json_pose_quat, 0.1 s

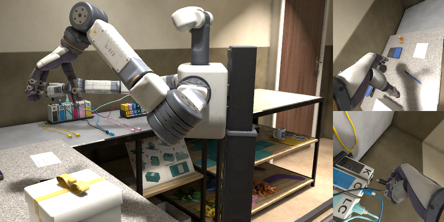R 879 -400 161, 59 -76 -26, 79 61 2, 0, tips 16 38 106, 19 53 108, 6 45 63, -10 43 56, -22 42 51. L 420 461 315, 0 0 -100, -100 0 0, 96, tips 15 12 123, 21 -106 124, 4 -106 125, -13 -107 122, -28 -104 102. Base. Camera 38 1239 458, 11 -97 -22, -99 -12 0
{"right": {"position": [0.879, -0.400, 0.161], "rotation": [0.547, 0.356, 0.710, -0.263], "gripper": 0.000, "thumb": [0.016, 0.038, 0.106], "index": [0.019, 0.053, 0.108], "middle": [0.006, 0.045, 0.063], "ring": [-0.010, 0.043, 0.056], "little": [-0.022, 0.042, 0.051]}, "left": {"position": [0.420, 0.461, 0.315], "rotation": [0.001, 0.707, -0.707, 0.000], "gripper": 0.096, "thumb": [0.015, 0.012, 0.123], "index": [0.021, -0.106, 0.124], "middle": [0.004, -0.106, 0.125], "ring": [-0.013, -0.107, 0.122], "little": [-0.028, -0.104, 0.102]}, "base": [0.000, 0.000, 0.000]}

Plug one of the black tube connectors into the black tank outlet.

{"right": {"position": [0.878, -0.400, 0.156], "rotation": [0.591, 0.364, 0.675, -0.250], "thumb": [0.019, 0.045, 0.103], "index": [0.021, 0.046, 0.104], "ring": [-0.011, 0.042, 0.057], "little": [-0.022, 0.042, 0.050]}, "left": {"position": [0.421, 0.460, 0.315]}}
